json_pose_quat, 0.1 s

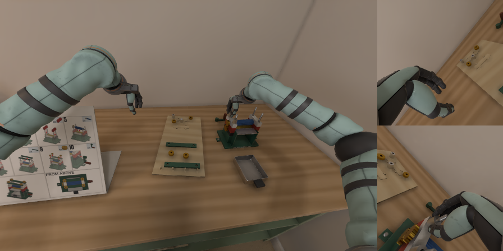R 612 -356 150, 1 2 -100, 99 -11 1, 11, tips 13 26 104, 21 50 105, 6 50 105. L 622 57 215, 2 -4 -100, -96 28 -3, 30, tips 12 -18 105, 20 -61 105, 5 -61 105. Base. Camera 174 -24 477, 75 -22 -63, -24 -97 4
{"right": {"position": [0.612, -0.356, 0.150], "rotation": [0.003, -0.745, -0.667, -0.010], "gripper": 0.011, "thumb": [0.013, 0.026, 0.104], "index": [0.021, 0.050, 0.105], "middle": [0.006, 0.050, 0.105]}, "left": {"position": [0.622, 0.057, 0.215], "rotation": [0.003, 0.600, -0.800, 0.022], "gripper": 0.030, "thumb": [0.012, -0.018, 0.105], "index": [0.020, -0.061, 0.105], "middle": [0.005, -0.061, 0.105]}, "base": [0.000, 0.000, 0.000]}

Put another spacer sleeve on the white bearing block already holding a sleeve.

{"right": {"position": [0.612, -0.356, 0.149], "gripper": 0.009, "thumb": [0.013, 0.027, 0.104]}, "left": {"thumb": [0.012, -0.019, 0.105], "middle": [0.005, -0.060, 0.105]}}
